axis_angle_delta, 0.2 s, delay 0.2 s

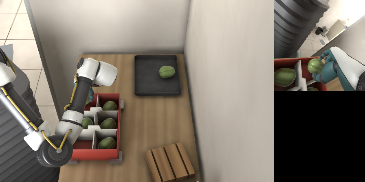R 298 -227 123, 2 8 -100, -13 99 8, 30, tips 16 16 124, 15 77 125, 6 45 63, -10 42 56, -22 42 51. Base. Camera -179 -1008 1140, 47 47 -74, 71 -71 0

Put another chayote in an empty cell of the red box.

position: 0.0 0.0 -1.2; gripper: 1.5; thumb: 0.1 1.3 -0.2; index: 0.1 -1.3 -0.2; middle: 0.0 0.0 0.0; ring: 0.0 0.0 0.1; little: 0.1 -0.1 0.1
base: 0.0 0.0 0.0
